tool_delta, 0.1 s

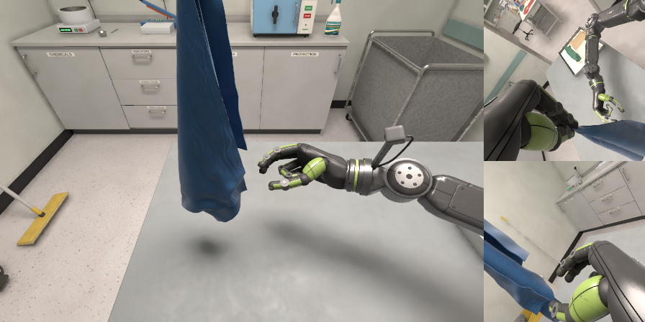R 53 317 311, -93 23 -28, -29 -1 96, 34, tips 15 22 124, 24 71 125, 6 71 125, -10 40 66, -22 39 60. L -45 -24 307, 1 98 17, -100 0 8, 0, tips 14 -42 125, 25 -47 125, 6 -48 126, -10 -43 56, -22 -42 51. Base. Head 0 42. Camera 1345, 0 67 74, 100 0 0

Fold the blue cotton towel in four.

R498507493491500502501t500501500i501499500m500500500r500500500l500500500 L493500501499500493501t504470485i494513494m498515491r499501500l500500501 B500500500
